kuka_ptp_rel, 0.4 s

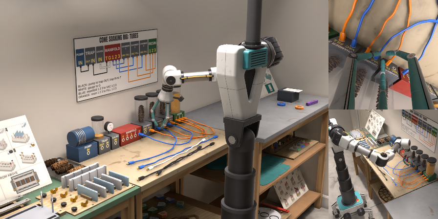R joints 60 44 -72 89 61 -76 -51, 671 -275 907, 21 2 -98, -9 100 0, 22, tips 0 -16 199, 14 8 199, -18 9 200. Torso joints 476. Base. Camera -890 1452 1634, 64 -72 -26, -75 -66 0

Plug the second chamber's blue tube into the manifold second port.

PTP_REL {A1 1.86, A2 -2.98, A3 -2.13, A4 8.66, A5 1.85, A6 -4.30, A7 -5.35}
GRIP(19.4)
SET_middle({middle_x 4.7, middle_y -1.3, middle_z -1.1})
